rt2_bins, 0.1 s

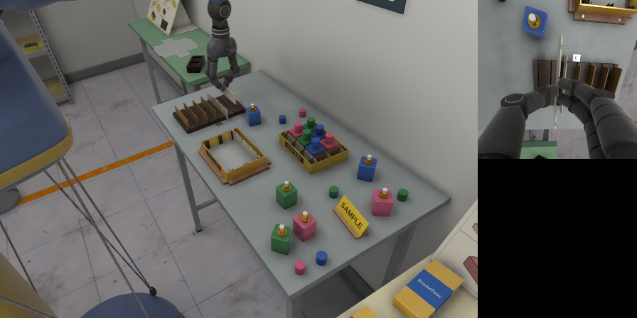R 782 141 129, -6 3 -100, -96 27 6, 0, tips 0 -9 176, 15 10 177, -15 10 178. Base. Camera 39 -762 748, 50 58 -65, 71 -70 -8

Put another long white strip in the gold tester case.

0 117 114 130 128 128 128 254 128 128 128 128 128 128 128 128 128 128 128 128
